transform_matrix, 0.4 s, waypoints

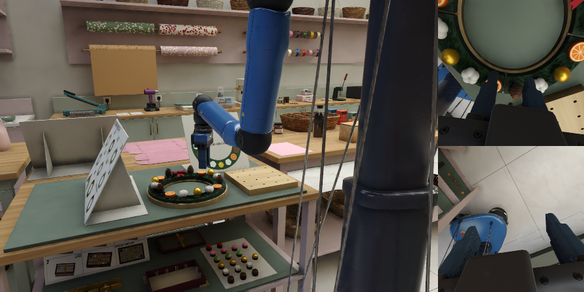R 555 -414 210, 0 0 -100, 0 -100 0, 94. L 416 370 128, 0 1 -100, 95 -31 0, 36. Base. Camera -683 404 466, 97 -8 -24, -9 -100 -1
right matrix: 1.000 0.000 -0.001 0.555 0.000 -1.000 0.000 -0.414 -0.001 0.000 -1.000 0.210; gripper: 0.094
left matrix: 0.306 0.952 0.002 0.416 0.952 -0.306 0.011 0.370 0.011 -0.001 -1.000 0.128; gripper: 0.036
base: 0.000 0.000 0.000

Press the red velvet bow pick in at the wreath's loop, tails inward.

right matrix: 1.000 0.000 0.000 0.554 0.000 -1.000 0.000 -0.414 0.000 0.000 -1.000 0.210
left matrix: 0.700 0.714 -0.005 0.304 0.714 -0.700 0.001 0.272 -0.003 -0.004 -1.000 0.119
